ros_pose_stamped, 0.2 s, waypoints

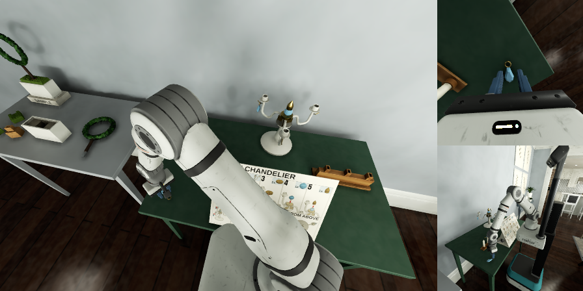R 266 471 821, 0 1 -100, -83 56 0, 30. Base. Head 13 52. Camera -3 167 1570, 60 14 -78, 23 -97 0
pose: {position: {x: 0.2658, y: 0.4710, z: 0.8213}, orientation: {x: -0.470, y: 0.883, z: 0.004, w: 0.004}}
gripper: {position: 0.0303}
base: {forward: 0.0000, left: 0.0000, turn_left: 0.000}
head: {pan: 0.227, tilt: 0.901}

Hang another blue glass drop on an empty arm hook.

pose: {position: {x: 0.2677, y: 0.4675, z: 0.7992}, orientation: {x: -0.470, y: 0.883, z: 0.004, w: 0.004}}
